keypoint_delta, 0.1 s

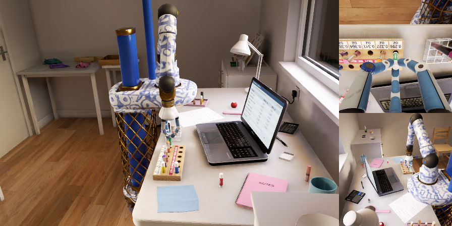R -32 600 1220, -1 100 0, 61 0 79, 10, tips 0 -13 146, 12 7 146, -11 6 146. Base. Camera 695, -2 37 93, 100 5 0

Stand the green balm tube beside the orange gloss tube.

R500504500506500508494500492t500512494i483492491m516492491 B500500500
